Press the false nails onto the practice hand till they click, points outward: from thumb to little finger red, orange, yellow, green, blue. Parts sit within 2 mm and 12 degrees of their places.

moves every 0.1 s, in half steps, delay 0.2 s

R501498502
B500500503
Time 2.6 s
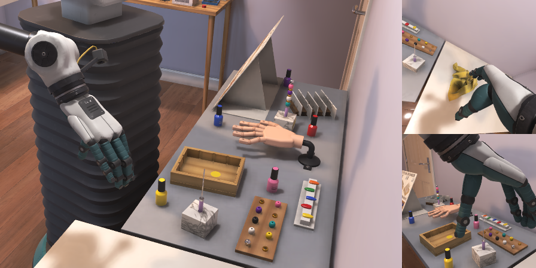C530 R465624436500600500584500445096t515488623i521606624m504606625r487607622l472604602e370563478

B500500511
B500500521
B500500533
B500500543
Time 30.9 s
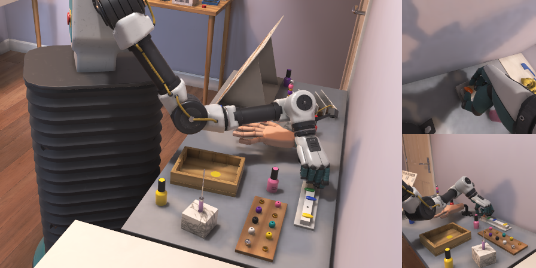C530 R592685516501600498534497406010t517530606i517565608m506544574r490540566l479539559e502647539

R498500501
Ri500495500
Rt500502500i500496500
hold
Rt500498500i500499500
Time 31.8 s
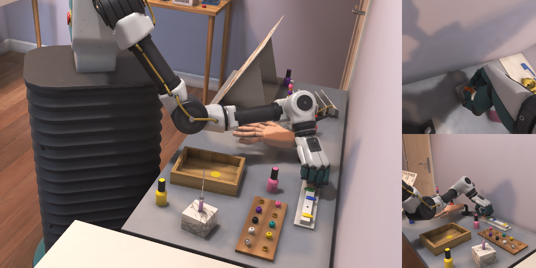C530 R592685516501600497533497406004t517533606i518559607m506544574r490540566l479539559e503647539

Rm500500497r500500497l501500498
Rt500502499m500500497l501501498
Rm500500497r500500497l500501498
Rm500500497l500500498
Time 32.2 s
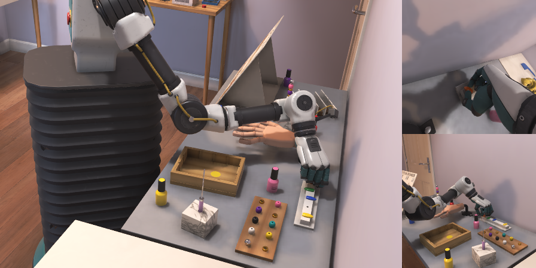C530 R592685516501600497533497406003t518534606i519559607m507544569r491540561l479539556e503647539

hold
Rm500501497r499501498l500501498
R498498501
R498496501
R498492501r500502499
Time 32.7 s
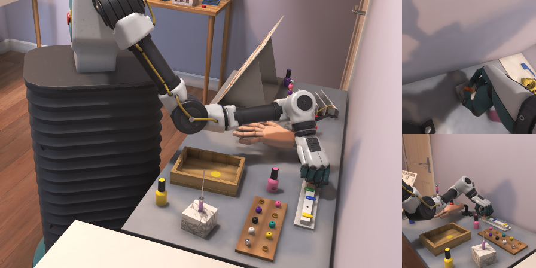C530 R592685516501600497533497406003t518534606i519558607m507544566r490540559l479540553e503647539

R498488501
R496480502
R496472502500498500500
R494460505500490500500
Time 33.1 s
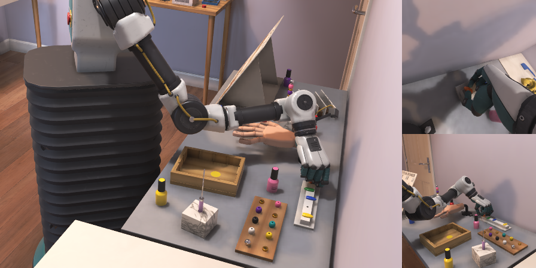C530 R592684516501600498534497406003t518534606i519558608m507545564r490542557l478541552e503647539

R488448513500476500500
R481436525500456500500
R472428537500438500500
R465434549500426500500
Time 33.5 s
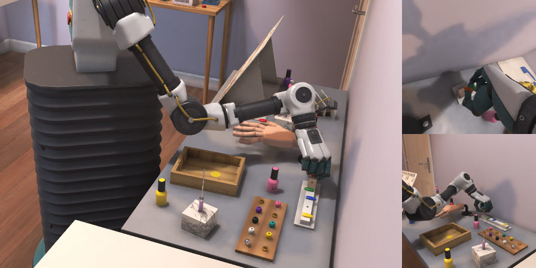C530 R591678517501600498540498408003t518534606i519558608m507545564r490542557l478541552e501648537

R455450561500420500500
R450468573500418500500
R443484578500418500500
R440492584500416500500
